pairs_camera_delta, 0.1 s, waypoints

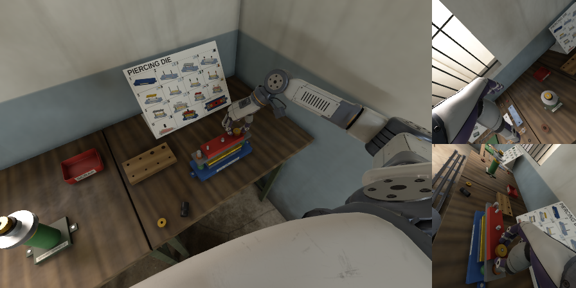R 78 -51 693, -2 59 81, -100 6 -7, 32, tips 15 23 125, 23 70 125, 6 70 125, -10 40 66, -22 39 60. L -595 82 105, 0 60 80, 41 73 -55, 96, tips 15 12 123, 21 -106 124, 4 -106 125, -13 -107 122, -28 -104 102. Base. Head -24 53. Camera 1513, 0 -60 -80

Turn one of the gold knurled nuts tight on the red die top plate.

R: position x=+1 y=+0 z=+0 rotation rx=-0.1 ry=+0.4 rz=+0.8 grip=-8 thumb thumb_x=+0 thumb_y=+6 thumb_z=+0 index index_x=+0 index_y=-5 index_z=+0 middle middle_x=+0 middle_y=-5 middle_z=+0 ring ring_x=+0 ring_y=+0 ring_z=+0 little little_x=+0 little_y=+0 little_z=-1 | L: position x=+0 y=+0 z=+0 | base forward=+0 left=+0 turn_left=+0.0
